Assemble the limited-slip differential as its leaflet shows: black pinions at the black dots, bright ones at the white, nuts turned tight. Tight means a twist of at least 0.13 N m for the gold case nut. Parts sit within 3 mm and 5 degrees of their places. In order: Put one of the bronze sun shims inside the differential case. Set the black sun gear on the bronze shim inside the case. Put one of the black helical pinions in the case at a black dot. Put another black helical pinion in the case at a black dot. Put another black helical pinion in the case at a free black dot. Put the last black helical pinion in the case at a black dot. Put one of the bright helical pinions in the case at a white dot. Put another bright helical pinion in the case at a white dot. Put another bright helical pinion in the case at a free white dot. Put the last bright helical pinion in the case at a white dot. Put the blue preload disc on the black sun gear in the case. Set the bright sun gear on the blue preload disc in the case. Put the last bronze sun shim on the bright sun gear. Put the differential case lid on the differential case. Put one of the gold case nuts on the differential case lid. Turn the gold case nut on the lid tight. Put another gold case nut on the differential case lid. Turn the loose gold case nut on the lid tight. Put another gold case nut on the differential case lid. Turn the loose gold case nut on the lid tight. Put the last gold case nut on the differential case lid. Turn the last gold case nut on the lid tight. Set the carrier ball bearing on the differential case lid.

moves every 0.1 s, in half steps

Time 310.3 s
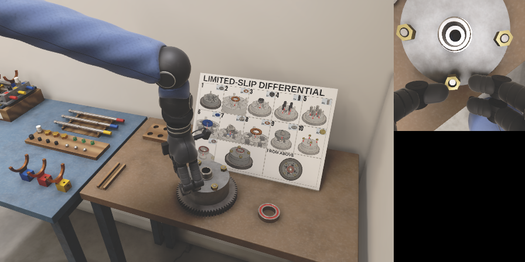C535 R483660418500600500540500408023t500474660i515520659m485520660e383527409

R516498518t500504498
R493498525t500505498i500501501
R470498521t500504498
R453496509t500501499
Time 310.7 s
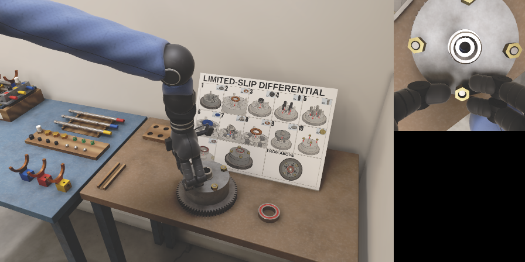C535 R483660422500600500539500408019t500479658i515521660m485520660e383527409

R463496490t500499500
R485498472i500495498
R515498468i500493497
R533498474
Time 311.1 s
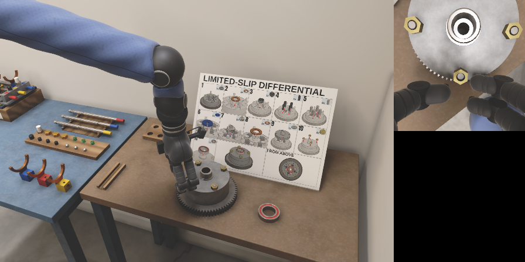C535 R480660418501600500539500408020t500478658i515521660m485520660e380528409

R535498490i500499500
R529496507
R514498517t500505499e525504503
R493498525
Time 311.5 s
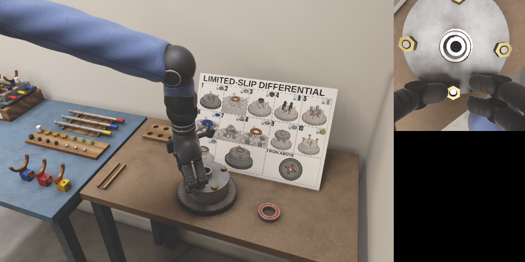C535 R485660420500600500540500408022t500476659i515520660m485520660e385528410

R468498522t500505499
R453496511t500501499
R463496490t500499500
R485498472
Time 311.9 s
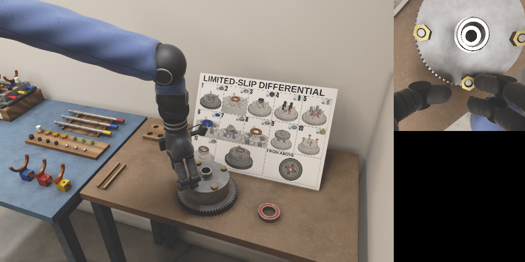C535 R479660421501600500539500408022t500479658i515526662m485520660e379527408

R514498466i500493497
R533498474
R535498490i500499500
R529496507
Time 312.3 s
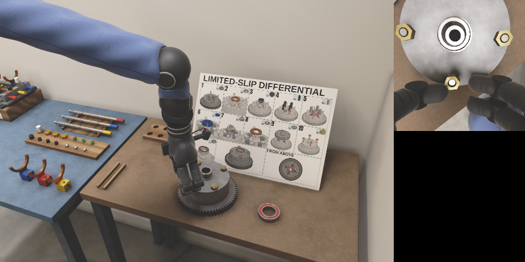C535 R482660417500600500540500408023t500475659i515520659m485520660e383528409

R516498518t500504499i500501501e525504505
R493498525t500505498
R468498522t500505499
R451496512t500501499
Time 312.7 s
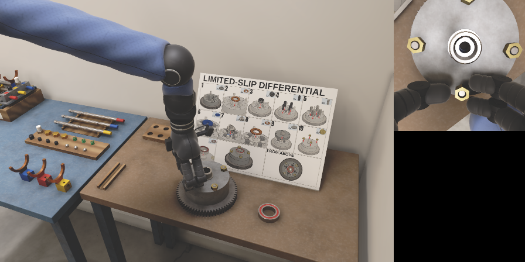C535 R484661422500600500539500408020t500478659i515520660m485520660e383528409

R463496490
R487498471t500499500i500495498
R516498466i500492497
R533498474
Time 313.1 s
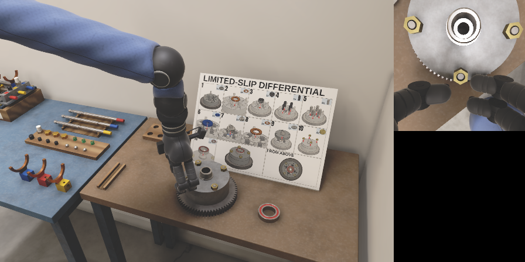C535 R480660418501600500539500408020t500478658i515521660m485520660e380528409

R535498490i500499500
R529496507t500501500
R516498518t500504499e525504505
R493500525t500505498e504502502
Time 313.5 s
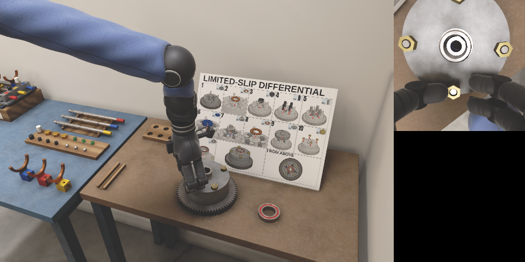C535 R485660420500600500540500408022t500476659i515520660m485520660e385528410

R470498521t500504499
R453496509t500501500
R461494490
R485498472t500499500
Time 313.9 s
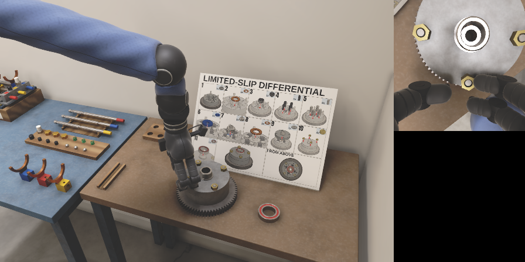C535 R480660422501600500539499408022t500479658i515526662m485520660e379527408

R507498471t500499500i500493497
R510498483
Ri500499500
R498496496
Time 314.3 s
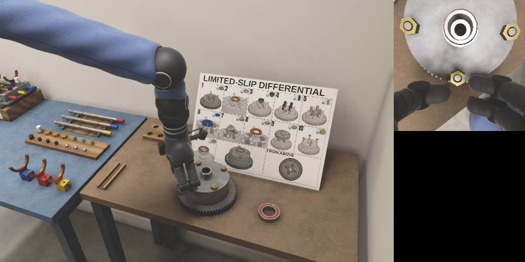C535 R480661418501600500539500408019t500478658i515520659m485520660e380527409

hold
hold
hold
R502498496
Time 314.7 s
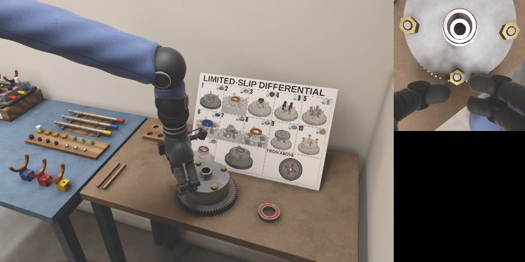C535 R480661418501600500539500408020t500478658i515520660m485520660e380527409

hold
hold
hold
R513496494
R527496493
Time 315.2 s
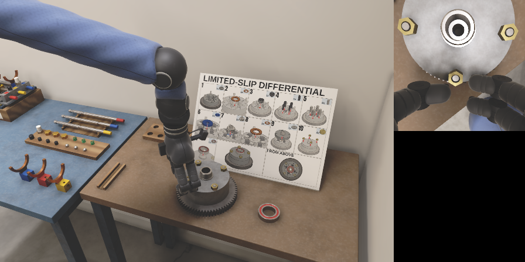C535 R481661417501600500539500408020t500478658i515520660m485520660e381528409

R532498500
R528500513
R507500523t500505498
R481498524t500505498e496500498
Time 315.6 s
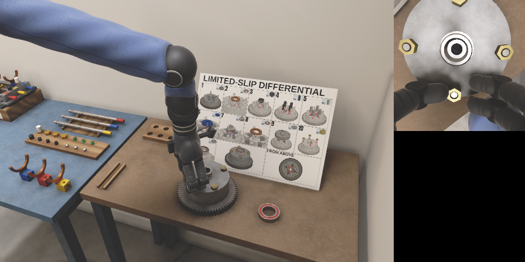C535 R485661420501600500540500408022t500475659i515520660m485520660e385528410

R458496517t500503499
R452494501500500500500t500501500
R473496479t500499500
R500498468t500499501
